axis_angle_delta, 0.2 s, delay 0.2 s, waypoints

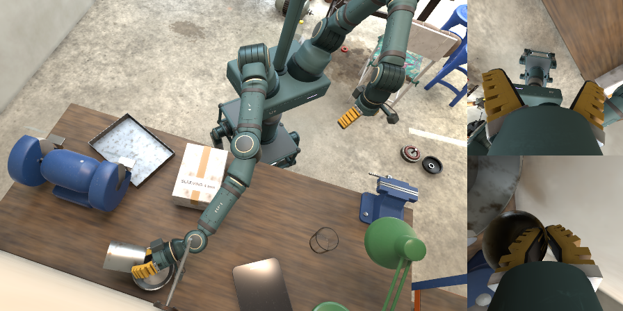R 536 -840 120, -8 -98 -17, 75 -17 64, 1. L 464 -30 330, 0 0 -100, 0 -100 0, 87. Camera 748 -719 1124, -38 29 -88, 47 88 9

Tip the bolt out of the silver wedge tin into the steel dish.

right position: 0.4 0.7 -0.2; rotation: -0.83 0.56 0.00 7.6; gripper: 0.0
left position: 0.0 0.0 0.0; gripper: 8.7
